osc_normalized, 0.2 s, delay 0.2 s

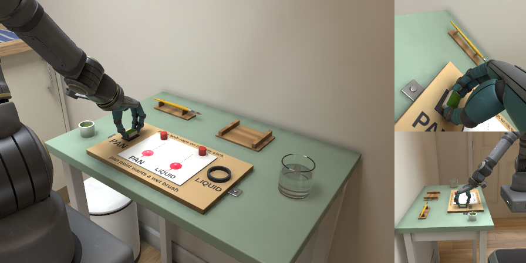R 442 195 834, 7 1 -100, 100 1 7, 25, tips 12 20 104, 20 58 105, 5 58 105. Base. Camera -77 -404 1248, 71 53 -47, 60 -80 1

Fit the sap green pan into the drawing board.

[-0.001, -0.005, -0.004, 0.000, 0.000, 0.000, 0.75, 0.000, 0.000, 0.000, 0.000, 0.000, 0.000, 0.000, 0.000, 0.000, 0.000, 0.000, 0.000]
